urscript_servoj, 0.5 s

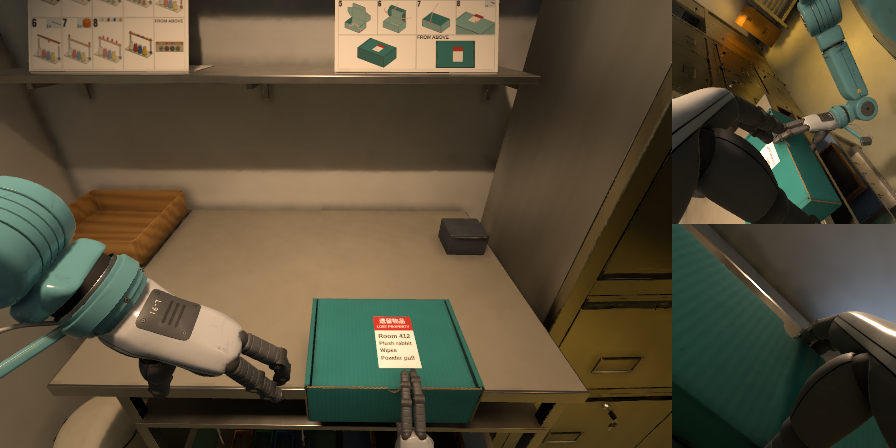R joints 23 12 -79 48 -109 -98 144, 455 -122 52, 100 0 4, -4 1 100, 96, tips 15 -17 120, 21 117 117, 4 106 125. L joints 93 59 -73 138 99 -63 -12, 318 120 304, 17 1 -99, -2 100 1, 96, tips 16 12 123, 21 -106 124, 4 -107 125. Torso joints 399. Base. Head 0 32. Camera 130 0 616, 85 0 -52, 0 -100 0
servoj([0.4056, 0.2052, -1.3725, 0.8382, -1.9054, -1.7054, 2.5113]) # right
rq_move(0) # right
set_thumb([0.015, -0.017, 0.120]) # right
set_index([0.021, 0.117, 0.117]) # right
set_middle([0.004, 0.106, 0.125]) # right
servoj([1.6149, 1.0299, -1.2793, 2.4043, 1.7268, -1.1080, -0.2120]) # left
rq_move(0) # left
set_thumb([0.016, 0.012, 0.123]) # left
set_index([0.021, -0.106, 0.124]) # left
set_middle([0.004, -0.107, 0.125]) # left
set_torso([0.399])
set_base([0.000, 0.000, 0.0000])
set_head([-0.0001, 0.5506])

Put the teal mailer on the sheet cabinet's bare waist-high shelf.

servoj([0.4058, 0.2041, -1.3726, 0.8352, -1.9055, -1.7061, 2.5128]) # right
rq_move(19) # right
set_thumb([0.015, 0.006, 0.125]) # right
set_index([0.021, 0.101, 0.123]) # right
set_middle([0.004, 0.096, 0.126]) # right
set_middle([0.004, -0.106, 0.125]) # left
set_head([-0.0025, 0.5500])
